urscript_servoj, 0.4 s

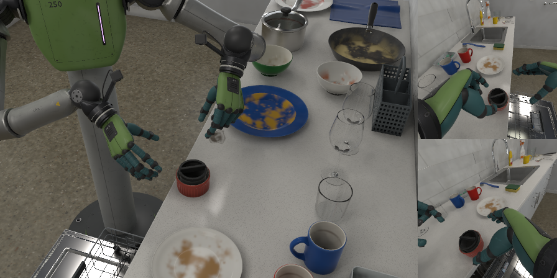R joints 47 11 -57 105 19 -66 95, 547 148 128, 10 76 -64, 99 -13 0, 96, tips 15 -12 123, 21 106 124, 3 106 125, -13 106 121, -28 104 102. L joints 30 56 -10 114 71 -77 42, 527 280 177, 0 -50 -87, -100 -2 1, 32, tips 15 -15 125, 15 -79 126, 7 -43 74, -10 -40 66, -21 -39 59. Camera 1338 85 859, -73 18 -66, 24 97 1
servoj([0.8169, 0.1875, -0.9868, 1.8321, 0.3324, -1.1502, 1.6597]) # right
rq_move(0) # right
set_thumb([0.015, -0.012, 0.123]) # right
set_index([0.021, 0.106, 0.124]) # right
set_middle([0.003, 0.106, 0.125]) # right
set_ring([-0.013, 0.106, 0.121]) # right
set_little([-0.028, 0.104, 0.102]) # right
servoj([0.5314, 0.9749, -0.1779, 1.9837, 1.2474, -1.3385, 0.7303]) # left
rq_move(171) # left
set_thumb([0.015, -0.015, 0.125]) # left
set_index([0.015, -0.079, 0.126]) # left
set_middle([0.007, -0.043, 0.074]) # left
set_ring([-0.010, -0.040, 0.066]) # left
set_little([-0.021, -0.039, 0.059]) # left

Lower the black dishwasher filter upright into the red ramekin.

halt
